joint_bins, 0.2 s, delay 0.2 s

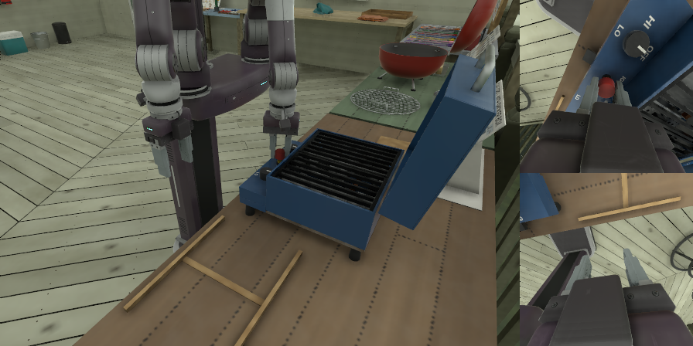R joints 56 6 25 130 1 20 -57, 199 -398 216, 0 1 -100, 0 -100 -1, 60. L joints -49 38 20 97 0 26 162, 318 -114 137, 0 0 -100, 92 38 0, 30. Torso joints 726. Base. Camera 674 -804 594, -43 70 -56, 85 52 0

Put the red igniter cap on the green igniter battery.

128 128 128 128 128 128 128 164 128 129 129 128 128 126 128 0 128 128 128 128
